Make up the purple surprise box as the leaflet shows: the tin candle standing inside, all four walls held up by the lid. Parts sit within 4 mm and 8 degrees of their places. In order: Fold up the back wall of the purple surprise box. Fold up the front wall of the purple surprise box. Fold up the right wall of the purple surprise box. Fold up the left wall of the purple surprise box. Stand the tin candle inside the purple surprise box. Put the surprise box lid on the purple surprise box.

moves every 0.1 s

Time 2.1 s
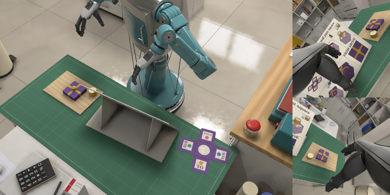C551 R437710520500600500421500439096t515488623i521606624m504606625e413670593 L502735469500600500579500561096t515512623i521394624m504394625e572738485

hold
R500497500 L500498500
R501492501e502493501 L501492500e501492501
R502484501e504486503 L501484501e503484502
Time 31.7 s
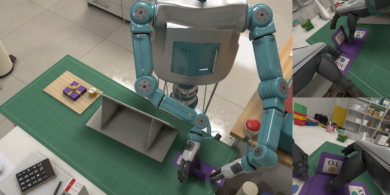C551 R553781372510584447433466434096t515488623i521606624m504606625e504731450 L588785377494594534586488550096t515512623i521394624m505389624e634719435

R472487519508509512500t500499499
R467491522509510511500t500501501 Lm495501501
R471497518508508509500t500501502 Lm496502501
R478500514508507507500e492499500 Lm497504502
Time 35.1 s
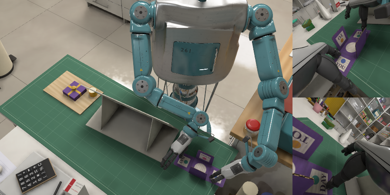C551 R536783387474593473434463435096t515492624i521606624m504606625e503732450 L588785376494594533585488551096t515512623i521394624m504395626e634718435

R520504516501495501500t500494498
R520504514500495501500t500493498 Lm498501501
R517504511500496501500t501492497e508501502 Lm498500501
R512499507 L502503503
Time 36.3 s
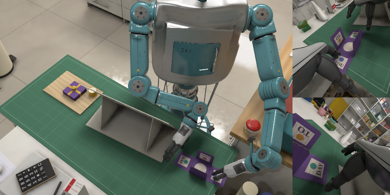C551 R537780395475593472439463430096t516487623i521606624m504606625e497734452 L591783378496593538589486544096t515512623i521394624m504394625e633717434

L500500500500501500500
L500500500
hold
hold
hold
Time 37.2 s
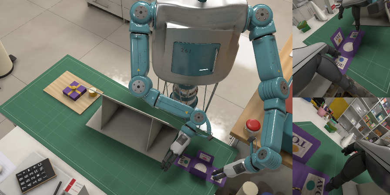C551 R533780381475593472439463430096t516488623i521606624m504606625e498730448 L591783378496593538589486543096t515512623i521394624m504394625e633717434

R485503462e504489490
R488504470e505492492
R493508484e505497497
R498510495
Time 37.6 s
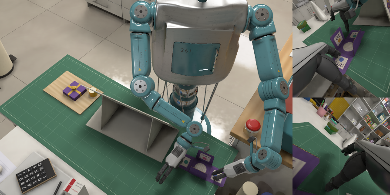C551 R529782371475593473439463430096t516488623i521606624m504606625e501727445 L591783378496593538589486544096t515512623i521394624m504394625e633717434

R502508505
R504503509
R506503514
R509503518t499497499
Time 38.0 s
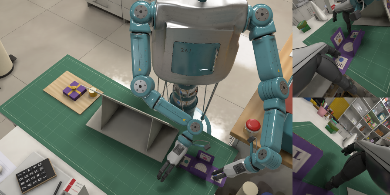C551 R531783375476593472438463430096t516490624i521606624m504606625e501728446 L591783378496593538589486544096t515512623i521394624m504394625e633716434

R510503521
R510503521
R508503517t499496498
R505502513t498496498
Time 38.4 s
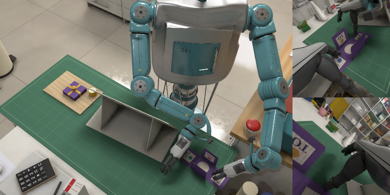C551 R535783382476593472438463430096t516490624i521606624m504606625e500730449 L591783378496593538589486543096t515512623i521394624m504394625e633716434

R502497507t498495498
R499491506
R499491521t500499500e488503503
R500495538t501501501e484508509
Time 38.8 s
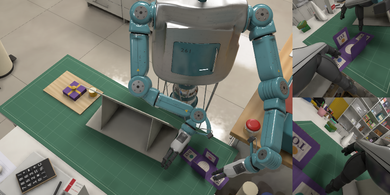C551 R535780389476593472439463430096t514486622i521606624m504606625e498731450 L591783378496593538589486543096t515512623i521394624m504394625e633716434

R500499532t501502501
R500500513500500501500
hold
R500500500
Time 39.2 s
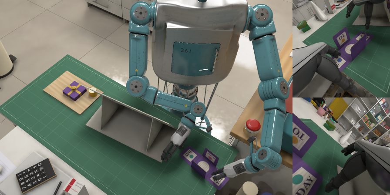C551 R535780394475593472439462430096t515487623i521606624m504606625e495733452 L591783378496593538589486543096t515512623i521394624m504394625e633716434

hold
hold
hold
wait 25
R502508499 L500508500503497502500
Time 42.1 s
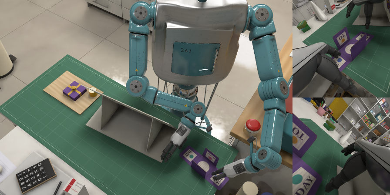C551 R535780394475593472439462430096t515487623i521606624m504606625e495733452 L591783378496593538589486543096t515512623i521394624m504394625e633716434

R505514498500501499500 L500515501505495503500
R508511494 L498512502504497503500
R510503490 L498509505
R508501492t505500500 L498508505m498497501
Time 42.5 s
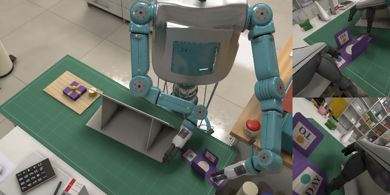C551 R537783392476593473438463431096t511488623i521606624m504606625e499733452 L590785378489591540587489547096t515512623i521394624m505396625e629716433

R504496496
R502487497t509500501 Lm498496501
R502477496497501499500t510499501 Lm497495501
R505472493496501497500t511500501
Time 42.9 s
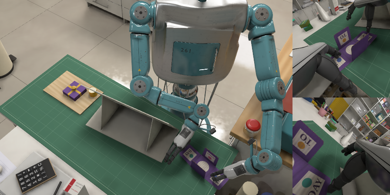C551 R538779392476593472438463431096t510488622i521606624m504606625e499732451 L590785378489591540587490547096t515512623i521394624m505396625e630717433

R509471490495501495500t512500501e499491491
R513474486493501494500t512500501e505490490 Lm497494500
R517478483492501494500t513500500
R520485480492501494500 Lm497493500
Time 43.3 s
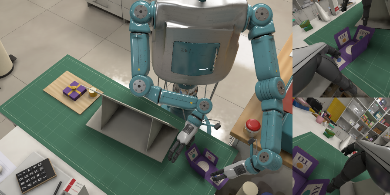C551 R543767387483592465436462433096t512488623i521606624m504606625e500729447 L590785378489591540587490547096t515512623i521394624m505396625e630716433

R521493478492501494500t513500500 Lm497493500
R519502479492501494500e517494495 Lm497493500
R516508482491501493500e513493494 Lm497492500
R511517486492502490500t499499500e508494496 Lm496492500
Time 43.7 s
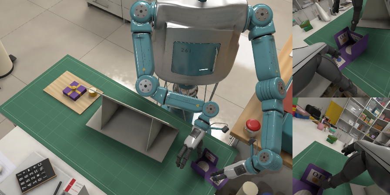C551 R551766380490590457432462437096t525488623i521606624m504606625e506726445 L590785378489591540588490547096t515512623i521394624m505395625e630717433

R507527489494503486500t497499500e505500502
R502532493495503486500t494500500e502507507 Lm496492499
R499533498496503487500t492500500e499511510 Lm495491499
R497530501496502490500
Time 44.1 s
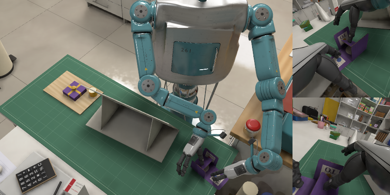C551 R554778376506586449422472444096t519488623i521606624m504606625e508728447 L590785378489591540588490547096t515512623i521394624m505395626e630716433

R496525501497501492500t498500500
R495514501t498500500 L496508504
R493505502 L493508505m495490498
R489504503500500500500t496501500 L488509507
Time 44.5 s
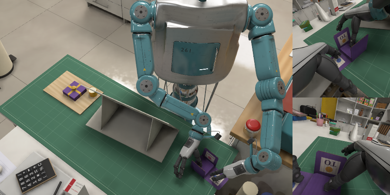C551 R552784377512584447420477445096t519487623i521606624m504606625e505731450 L589785379489591540588490547096t515512623i521394624m503394625e630717433

R484503505t494501500 L485509509
R481503506t494502500 L482508510
R482502505t494502500 L483508510m499493500
R486502504t494502500 L486508509m499495501
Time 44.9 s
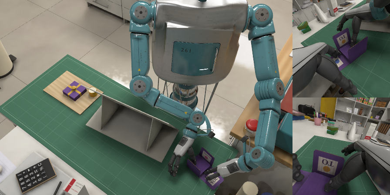C551 R546784379513584447419477445096t517487623i521606624m504606625e498733451 L583785380489591539587490548096t515512623i521394624m501389624e630719435

R490501503500500502500t494503500 L490509508m500497501
R495493503501501505500 L496509506m500499501
R497484503502502508500 L501508504m501501501
R495480507503502509500 Lm500504502
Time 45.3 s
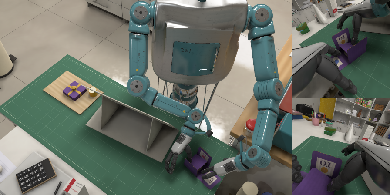C551 R543781381507585448420474446096t511490623i521606624m504606625e496732451 L580785381488591539587491548096t515512623i521394624m504385624e630720436

R490484513504502509500t502499500 L502506502m499506502
R487495516504502510500t504498500 L501501502m498508502
R488505514504502510500 L501495501502500497500m498510503
R495510507504502508500 L499489495496500500500m499511502e512498501
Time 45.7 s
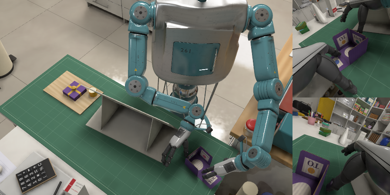C551 R537778387494588452423466447096t514488623i521606624m504606625e494732451 L581784381490591541587489547096t515512623i521394624m503391625e630720435

R500509501504501505500 L494484488489500504500m500505501e515500503
R501506499 L490486482484499506500m501500499e510502504
R501502499 L487491478483499507500m501498499e502504504
L486494476482499508500e496504502
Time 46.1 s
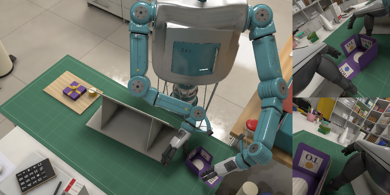C551 R537781387490589455424464446096t515488623i521606624m504606625e497732451 L578779375484596524587502549096t515512623i521394624m504395626e634720437

L486497476482499508500e492506502
L488499475482499507500e489505502
L487502476483499507500
L488505477484499507500
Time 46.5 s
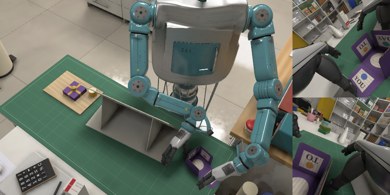C551 R538781387490589455424464446096t515488623i521606624m504606625e497732451 L571778362472596497585526546096t515512623i521394624m504394625e629722437

L490508482485499506500
L494506490491499504500
L498503496
L500501499499500500500
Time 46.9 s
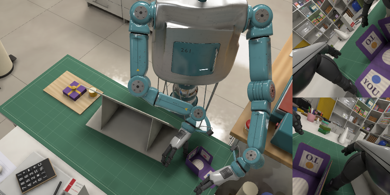C551 R538781387490589455424464446096t515488623i521606624m504606625e497732451 L569780356467593483583537542096t515512623i521394624m504394625e623722437

hold
hold
hold
hold
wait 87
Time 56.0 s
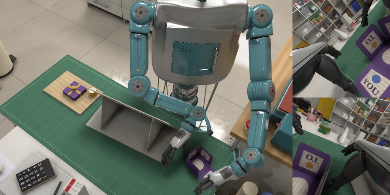C551 R538781387490589455424464446096t515488623i521606624m504606625e497732451 L569781356467593483583537542096t515512623i521394624m504394625e623723437

R503506504501503500500 L503502496500494500500
R505510508501506501500 L506504492500490500500
R505508506 L505507494500492500500
L501508498
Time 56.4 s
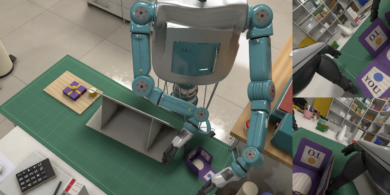C551 R539783389487589456421464450096t515489623i521606624m504606625e501733452 L570782354469593480578537550096t515512623i521394624m504394625e624724438

R501503500 L497507503
R501502499 L494503506
R503502498t501498500 L492503510
R504502496t501497499 L490502512
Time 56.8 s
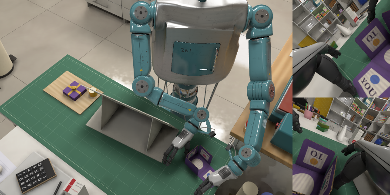C551 R540783388487589457421464450096t514489623i521606624m504606625e501733452 L568783357469593480578537550096t513513623i521394624m504394625e624726440

L493500509t503499501
L497495504
Rt503497499 L498486502500501501500t504499501
L497478504501502502500t505499501
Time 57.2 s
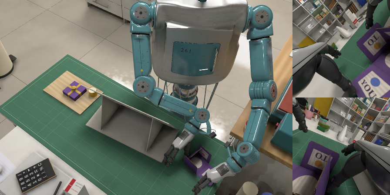C551 R540783388487589457421464450096t514488623i521606624m504606625e502733452 L566781358469593480579537550096t512513623i521394624m504394625e628727441

R500501501498501499500 L495474506503502503500
R499502501497501498500 L492473509505502504500t506499501
R498502502497500498500t504497499 L487475514506503504500
R498502503496500498500t504498500 L484479518507504505500t506499501e508497499
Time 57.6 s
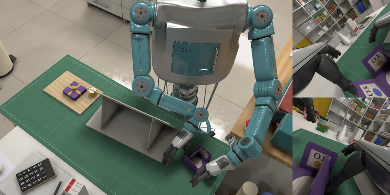C551 R539784388489588455420465451096t515487623i521606624m504606625e501734452 L563769362464592486579538549096t514513623i521394624m504394625e632726441

R498502503496500497500 L481486521508504505500
R498502503496500497500 L480492523508504505500t505498501
R498502502496500498500 L480500523508505505500
R499502501496500498500 L482508520509504506500
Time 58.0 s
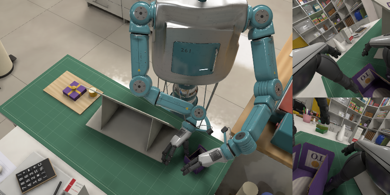C551 R539784389493586449419466453096t517487623i521606624m504606625e498735454 L553765373457590501580537547096t520512623i521394624m504394625e633726441

L485520513511502504500t499499500
Rt500499499 L489530507513499501500t497500500
R500501500t499499499 L493533502513498499500t497501500
L497532498512497499500t497501499
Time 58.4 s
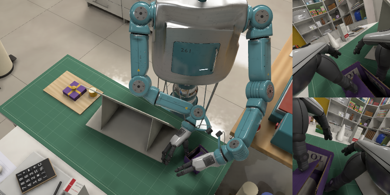C551 R539784389494585448418466453096t517487622i521606624m504606625e498735454 L549777376455588517579530554096t517511623i521394624m504394625e624727441

Rt501500500 L500529496510498499500t497501500
L501524497507498500500
L500514498504499500500t498501500
Rt500501500 Lt499501500
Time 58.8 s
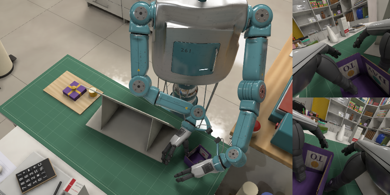C551 R539784390494585448418466453096t517487622i521606624m504606625e498735454 L549784375455586524577524559096t516513623i521394624m504394625e614723437

Rt499501500 Lt498500500
Rt498501500
Rt499502500
hold
Rt499503501 Lt497500500
Rt499504501
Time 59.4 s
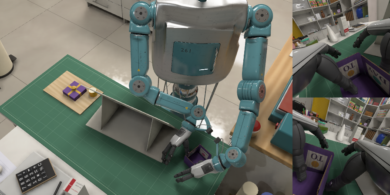C551 R539784390494585448418466453096t517487622i521606624m504606625e498735454 L549784375455586524578523559096t516513623i521394624m504394625e613722437

Rt498505501 Lt497499500
Rt498500500m500499500 Lt496499500
Rt498498500i498500500m500485500
Ri497499500m500453485
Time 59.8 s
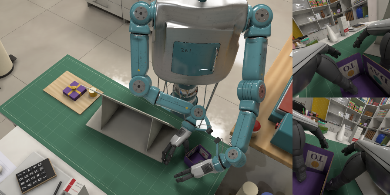C551 R539784390494585448418466454096t517490623i521606624m504602625e498735454 L549784375456586525578523559096t516513623i521394624m504394625e613722437

Ri495499500m501445465
Rm502459453 Lt496498500
Rm502482464
hold
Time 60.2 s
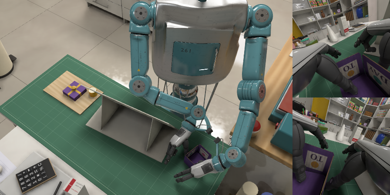C551 R539784389494585448418466454071t517490623i516606624m506545580e498735454 L549784375456586525578523559096t516513623i521394624m504394625e613722437

hold
Rt498497499
L502503500t495497500
L504496499496498501500
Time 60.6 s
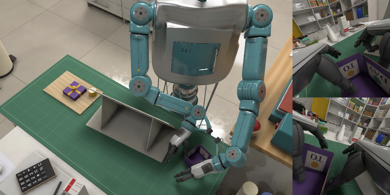C551 R539784389494585448418466454070t517489623i516605624m506543574e498735454 L549784375456586524577523559096t515512623i521394624m504394625e613722436

Rt497497499 L506487497493497501500t495497500
Rt497497498 L510481494491497502500
Rt497496498 L514481489491497501500t502501500
R498498499504497501500 L519484483495495501500t503502501
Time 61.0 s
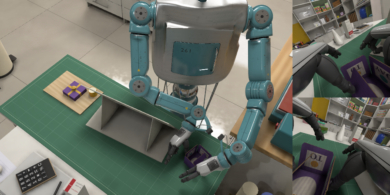C551 R539784389494586449418466453071t516488622i516605624m506543574e498735454 L554777371454588512574531559096t513511623i521394624m504394625e624727440

R497491498508493501500t496497498 L523486479500491501500t503502500
R497477496509492501500t499500500e482488488 L529485478502488501500
R499463495508493501500t502502501e484484484 L534483479503487501500
R502452490507494501500t502502502e489480481 L535482481503487501500
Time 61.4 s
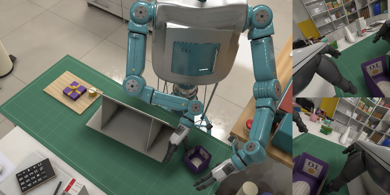C551 R538772388498591459424472441073t514487622i516605624m506543574e491731450 L567770362452587506563530572096t515512623i521394624m504394625e631725440

R502448484507494501500e494477479 L532483484503488500500e525493500
R502447477507494501500e498474477 L525486488503490500500e521493500
R502450474507495501500e502473478 L519490492502493500500
R502466481505496501500e505484487 L511495496501496500500
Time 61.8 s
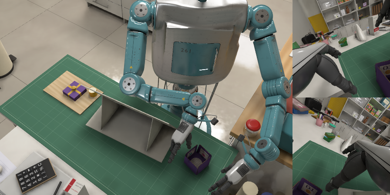C551 R539751379499595468430477433072t515488623i516605624m506543574e490721441 L577765358451587503553527581096t515512623i521394624m504394625e640723440

R501486491e506501500
R500496497t500506502i499498501e506510506
R499483488502498500500t500512501i499493501e506497497
R498465474505496500500t500515501i500489501
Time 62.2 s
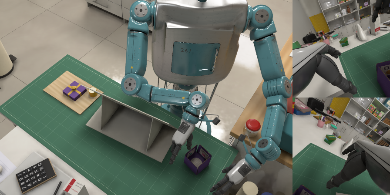C551 R539747376499595470431478431064t515493625i515602625m506543574e493721440 L577765357451587503552527581096t515512623i521394624m504394625e640723441

R496455466506494501500t500511500i500487501
R493453466505492501500t500510499i500487500
R487453470503491501500t500510500i500488500
R482452474503491501500t500507500i500496500
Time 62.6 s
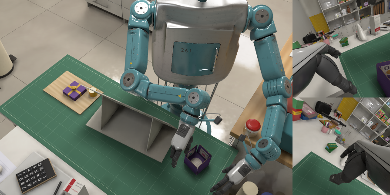C551 R536726362501598478441483421039t515510624i515584625m506543574e493708433 L577765357451587503552527581096t515512623i521394624m504394625e640723441

R475453481503491501500t500501500e482469490
R469454489503491501500t501508500i501492500m500500499
R463457500503492501500t500499500i500498500m500501500
R460461509503492501500t500506500i500493500
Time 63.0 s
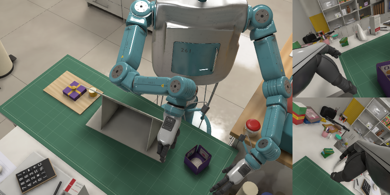C551 R522707358502598483451486414033t515514624i515580626m506544574e484696430 L577765357451587503552527581096t515512623i521394624m504394625e640722441

R459466517503491501500t500498500i500501500
R458469523504491501500t500499500i500501500
R458473529504492501500e459490514
R458477532504492501500e456488518
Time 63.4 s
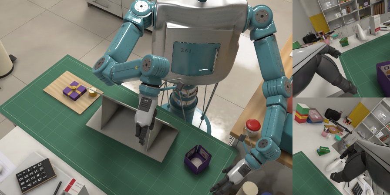C551 R505694369502599487463489408034t515513624i515581626m506544574e468692434 L577765357451587503552527581096t515512623i521394624m504394625e640723441

R459481535504492501500e458491522
R460484537504492501500m500499500
R461487540504491501500
R461490541505491501500
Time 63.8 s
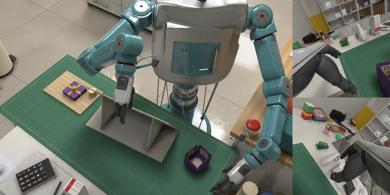C551 R488688384502600492475492403034t515513624i515581626m506543574e451690444 L577765357451587503552527581096t515512623i521394624m504394625e640722441

R462493542505491501500
R463495543505492501500
R464497544504492500500
R464500545504492500500
